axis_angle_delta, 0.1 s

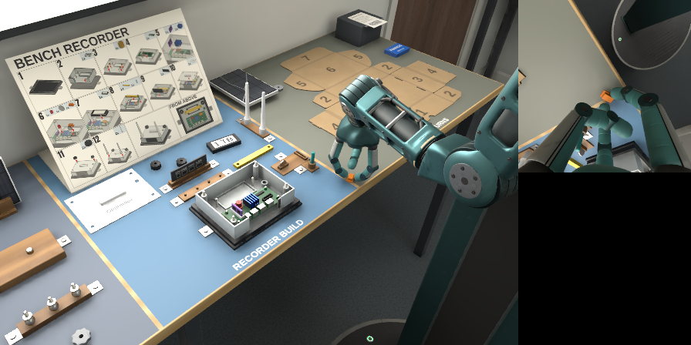R -58 -340 821, 0 0 -100, 91 41 0, 28, tips 0 29 108, 17 10 153, -15 9 153. Base. Camera 646 69 1486, -54 -54 -65, -71 70 1

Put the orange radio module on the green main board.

position: 0.0 0.0 -0.4; rotation: -0.92 0.35 0.17 0.1; gripper: 2.7; thumb: 0.0 0.0 -0.1; index: 0.0 0.0 0.0; middle: 0.0 0.0 -0.1
base: 0.0 0.0 0.0
